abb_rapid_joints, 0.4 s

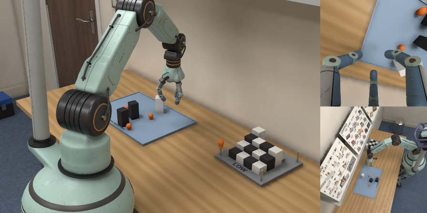R joints -26 44 81 1 50 -57, 527 272 150, 0 5 -100, 13 99 5, 53, tips 0 -35 146, 30 17 147, -30 17 147. Torso joints 315. Base. Camera -470 -981 897, 53 72 -44, 80 -61 -3
MoveAbsJ [-25.9,43.5,81.2,1.0,49.8,-57.5], vmax, fine, tool0;
g_MoveTo 53.3;
Set_thumb [0.0,-34.8,146.4];
Set_index [30.3,17.3,146.8];
Set_middle [-29.7,17.2,146.9];
Set_torso [315.4];
Set_base [0.0,0.0,0.0];

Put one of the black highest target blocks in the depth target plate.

MoveAbsJ [-36.4,46.9,75.8,-2.1,52.8,-43.6], vmax, fine, tool0;
g_MoveTo 53.0;
Set_thumb [0.0,-34.4,146.4];
Set_index [31.0,17.5,146.7];
Set_middle [-29.9,17.3,146.9];
